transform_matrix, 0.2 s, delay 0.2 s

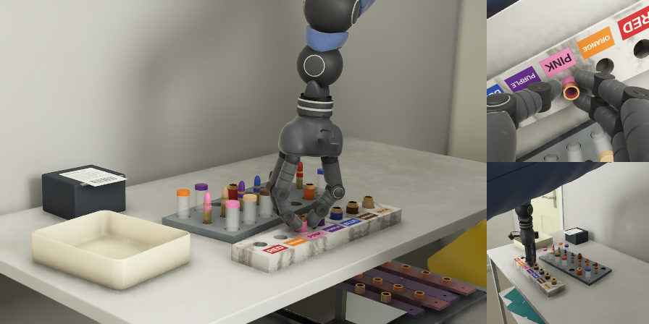R 621 50 53, 5 5 -100, 69 72 7, 12, tips 0 -18 177, 15 17 178, -15 17 178. Camera 67 1276 472, 47 -85 -24, -87 -49 2
matrix: -0.723 0.689 0.049 0.621 0.690 0.722 0.051 0.050 0.000 0.070 -0.998 0.053; gripper: 0.012; thumb: 0.000 -0.018 0.177; index: 0.015 0.017 0.178; middle: -0.015 0.017 0.178

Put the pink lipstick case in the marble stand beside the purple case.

matrix: -0.723 0.689 0.049 0.623 0.691 0.721 0.051 0.052 0.000 0.071 -0.997 0.050; gripper: 0.022; thumb: 0.000 -0.023 0.177; index: 0.015 0.023 0.178; middle: -0.015 0.023 0.178
